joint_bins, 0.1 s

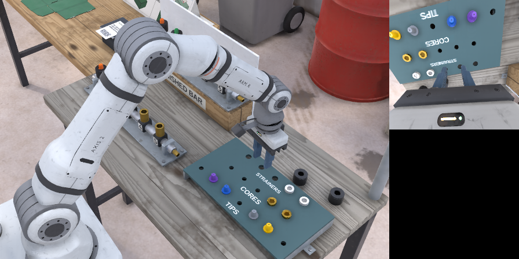R joints 8 33 99 1 48 -5, 607 -70 106, 0 1 -100, 5 100 1, 34. Torso joints 517. Base. Camera -29 -668 1048, 41 59 -70, 82 -58 -1

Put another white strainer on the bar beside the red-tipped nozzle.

135 134 119 129 131 114 79 128 128 128 128
